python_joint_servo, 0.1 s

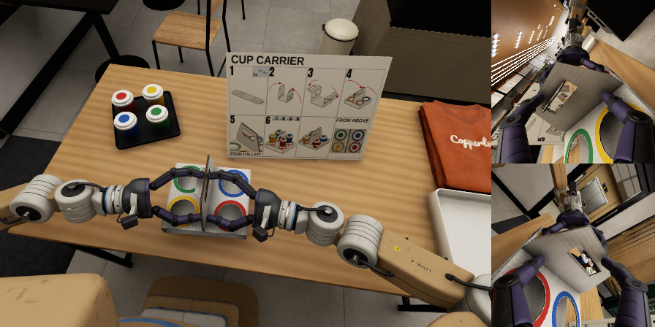R joints 86 65 -102 128 1 15 109, 359 -78 156, 18 97 -13, 60 0 80, 90, tips 0 -54 146, 0 53 147. L joints 58 38 -65 126 -22 -9 106, 358 -43 156, 20 -97 -13, -60 -1 -80, 91, tips 0 54 146, 0 -54 147. Torso joints 369. Base. Camera 159 -152 678, 49 2 -87, 10 -99 3
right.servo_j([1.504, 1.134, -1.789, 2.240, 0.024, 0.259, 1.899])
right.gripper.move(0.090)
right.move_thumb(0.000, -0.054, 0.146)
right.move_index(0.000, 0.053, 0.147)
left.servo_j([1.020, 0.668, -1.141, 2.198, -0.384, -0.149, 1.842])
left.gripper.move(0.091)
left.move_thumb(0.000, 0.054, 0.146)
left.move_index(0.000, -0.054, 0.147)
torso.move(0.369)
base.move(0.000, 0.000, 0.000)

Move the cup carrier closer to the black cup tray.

right.servo_j([1.507, 1.119, -1.787, 2.241, 0.021, 0.249, 1.902])
right.gripper.move(0.075)
right.move_thumb(0.000, -0.050, 0.146)
right.move_index(0.000, 0.047, 0.148)
left.servo_j([1.026, 0.653, -1.144, 2.191, -0.388, -0.153, 1.844])
left.gripper.move(0.076)
left.move_thumb(0.000, 0.049, 0.146)
left.move_index(0.000, -0.048, 0.147)
base.move(0.001, 0.007, 0.008)
